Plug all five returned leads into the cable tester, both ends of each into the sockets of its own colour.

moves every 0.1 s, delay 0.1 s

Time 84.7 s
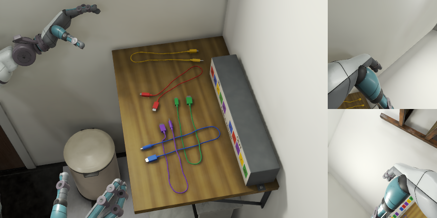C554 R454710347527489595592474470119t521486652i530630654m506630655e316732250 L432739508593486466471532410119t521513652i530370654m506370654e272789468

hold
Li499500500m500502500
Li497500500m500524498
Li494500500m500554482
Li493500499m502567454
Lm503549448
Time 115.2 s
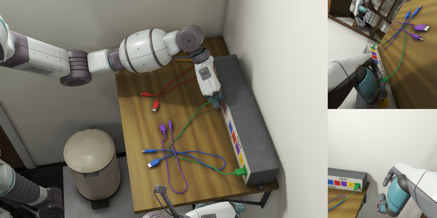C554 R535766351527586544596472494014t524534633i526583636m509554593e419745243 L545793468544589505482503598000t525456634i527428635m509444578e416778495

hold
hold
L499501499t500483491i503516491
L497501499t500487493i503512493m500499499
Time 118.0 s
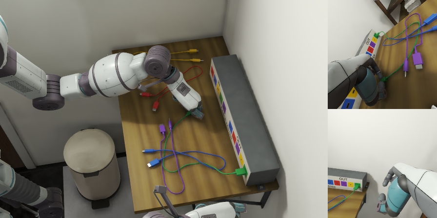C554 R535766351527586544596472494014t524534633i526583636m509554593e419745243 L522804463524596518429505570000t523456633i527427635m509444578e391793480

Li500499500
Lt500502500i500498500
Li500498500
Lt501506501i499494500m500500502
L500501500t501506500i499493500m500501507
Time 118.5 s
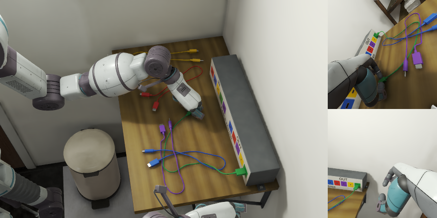C554 R535766351527586544596472494014t524534633i526583636m509554593e419745243 L522804463523596518429504570003t523458633i527425635m509444578e391793480

Lt501504500i499493500m500502509
Li499495500m500502509
Lm499500507
Li500499500m499499505
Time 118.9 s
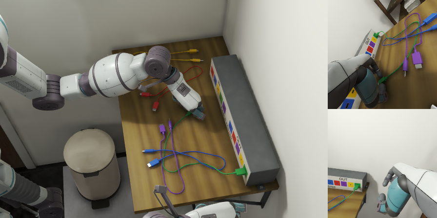C554 R535766351527586544596472494014t524534633i526583636m509554593e419745243 L522805463524596518429504570011t524463633i526418635m509446587e391793480

L500500499501500499500t501498500i500502500
L499499499504499497500t501496499i501504499m500500498
L496498497507499494500t501495499i501505499m500500496
L494498494509499490500i501505498
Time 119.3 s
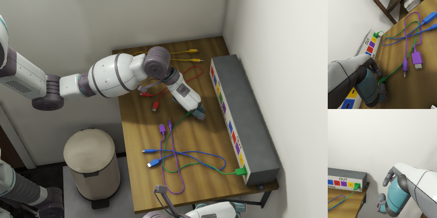C554 R535766351527586544596472494014t524534633i526583636m509554593e419745243 L522804463526594521429504570008t524461632i526419634m508446590e388794480

L494500494508500491500t500496499m500500496
L496503496505500494500t499505501i499498501m500500505
L499503498i499497502
Lm500500503
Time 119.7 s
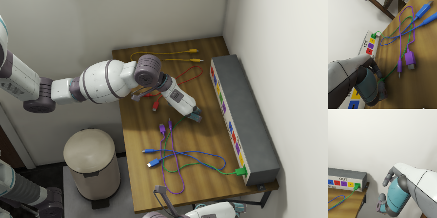C554 R535766351527585544596472494014t524534633i526583636m509554593e419745243 L520804461535589529429505570003t524458632i527423633m508446587e382796479

Lm500500502
Lt501502501i500499501m500500501
hold
L500502501t500497501i500503501
L501503501t500496501i500504501
hold
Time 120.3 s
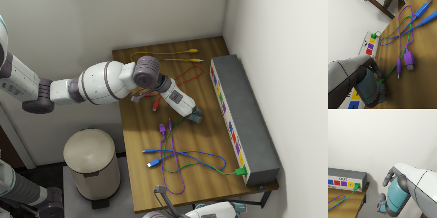C554 R535766351527586544596472494014t524534633i526583636m509554593e419745243 L520804461536588530429506570009t524462632i526421635m508446593e382796478

Lt501497500i501505500
Li501505500
Lt500498500
Lt500497500i500505500
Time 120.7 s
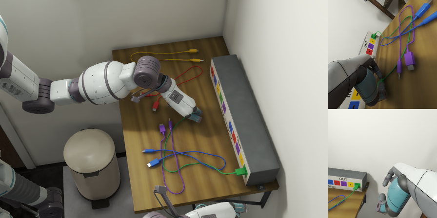C554 R535766351527586544596472494014t524534633i526583636m509554593e419745243 L520804461536588529429506570002t524458633i527425635m508446593e382796478

L499504501t500500499i500502499
L500500501501501500500t501496497i501505497m500500497
L501494502502502500500t502492496i502509496m500501496e503499503
L504486503503507498500t502491496i502509496e506495512
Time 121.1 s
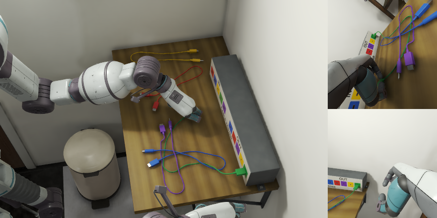C554 R535766351527586544596472494014t524534633i526583636m509554593e419745243 L520804461536588530429505570001t524458632i527427634m508446592e382796478

L506480503504514496500t501494498i501506498m500500496e507489525
L504484502504514496500t500495499i500505498m500500496e505489526
Lt500496499i500504498m500500496
L500499500t500497499i500504498m500500496
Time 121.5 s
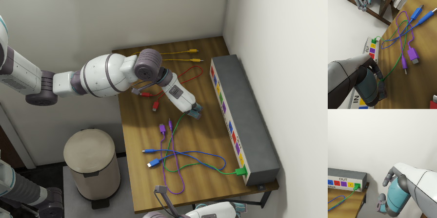C554 R535765351527585544596472494014t524534633i526583636m509554593e419745243 L523797462545585528441505580000t524457632i527428635m508446587e384792486

L501499500m500500496
Lm501500496
Lm501500497
Lm500499497
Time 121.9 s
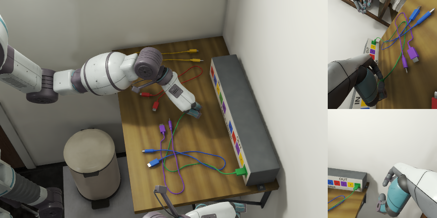C554 R535766351527586544596472494014t524534633i526583636m509554593e419745243 L523797462545585528442505581000t524457632i527427635m509446582e385792487

hold
L500501500
Lm500499499
hold
hold
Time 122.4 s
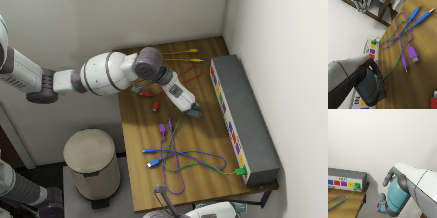C554 R535766351527586544596472494014t524534633i526583636m509554593e419745243 L523797462545585528442505581001t524457632i527427635m509445579e385792487

L507491504502512496500
L514483508505522493500e511481537
L520486512505525491500t501496498i501504498e515478539
L521496511503523492500t501495498i501505497e514482529
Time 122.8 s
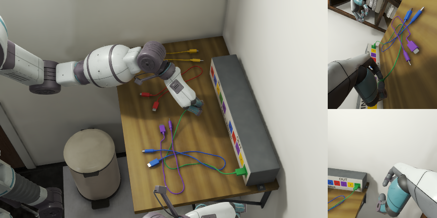C554 R535765351527585544596472494014t524534633i526583636m509554593e419745243 L527792463556580521459504591001t524457632i527427635m509445578e387788494

L519502509502518494500t501494498i501506497e513486521
L516501507502513495500t501493497i502507496
L512502504501507497500t500494498i501506497
L509502503500503499500t501495498i501505498
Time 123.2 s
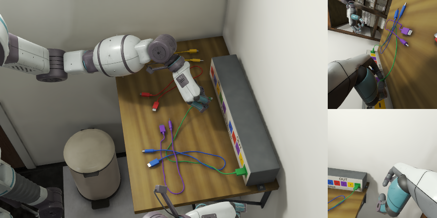C554 R535766351527586544596472494014t524534633i526583636m509554593e419745243 L536793466566574509482504598000t524457632i528428635m509445578e394782504

L505501501t500497499i500504498
hold
hold
hold
L500500500
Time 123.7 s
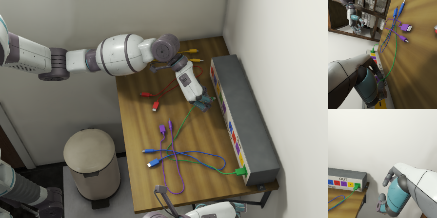C554 R535766351527586544596472494014t524534633i526583636m509554593e419745243 L537793467566574508483504598001t524457632i527427635m509445578e395781504

hold
L502500500500500503500
L504499501499499509500
L508498502497499514500
L510499503497499517500
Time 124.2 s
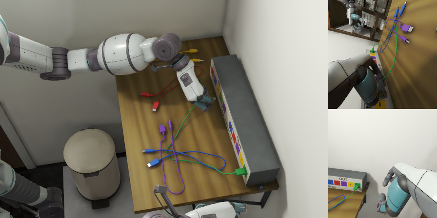C554 R535766351527586544596472494014t524534633i526583636m509554593e419745243 L538793467560579508482504598001t524457632i527427635m509445578e401779504

L509500502497499515500
L507499501498499509500
L504500500499499504500
L502499500
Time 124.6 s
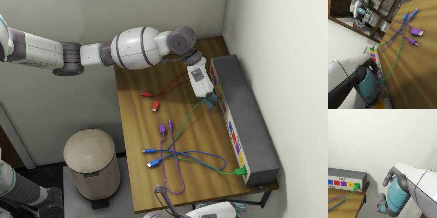C554 R535766351527586544596472494014t524534633i526583636m509554593e419745243 L540793467546589506480504598001t524457632i527427635m509445578e409775505

hold
hold
hold
L501500501498500500500
L502500502496500499500
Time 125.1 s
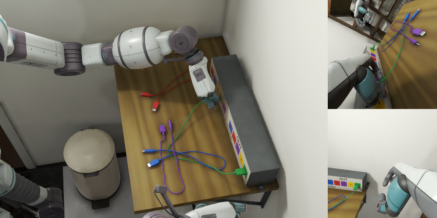C554 R535766351527586544596472494014t524534633i526583636m509554593e419745243 L541793467545589506479504598001t524457632i527427635m509445578e410775504

L503500501
L504501501
L504500500
L503500500
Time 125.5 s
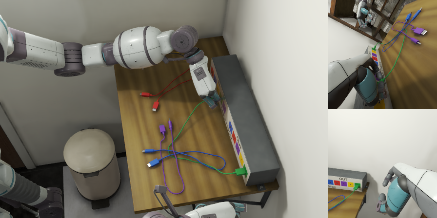C554 R535766351527586544596472494014t524534633i526583636m509554593e419745243 L542793468546589503479507598001t524457632i527427635m509445578e411775504

hold
Lt500495498i501505497
Lt500494498i501506497
Lt501493497i502507497
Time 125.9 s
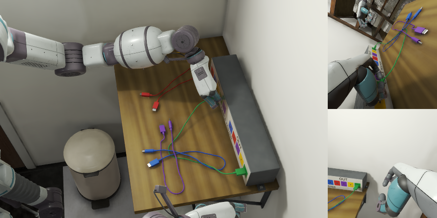C554 R535766351527586544596472494014t524534633i526583636m509554593e419745243 L542793468546589503479507598001t524457632i527428634m509445578e411775504

Lt501490496i502510495
Lt502483492i503516491m500500501
L502500500t502482491i503517490
L503500501t502481491i503518490
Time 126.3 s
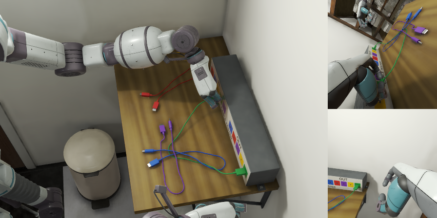C554 R535766351527586544596472494014t524534633i526583636m509554593e419745243 L542793468546589503479507598000t524457633i527428635m509445579e411775504

hold
L504501501t502480490m500500499
L505501500i501518489
L506501500
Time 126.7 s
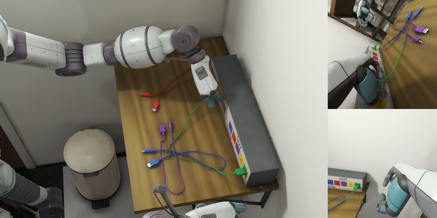C554 R535766351527586544596472495014t524534633i526583636m509554593e419745243 L543793468546589503479507598000t524456633i530428635m509445579e412775504

L506500501
L505501501
L504501500t502484492i502513494
hold
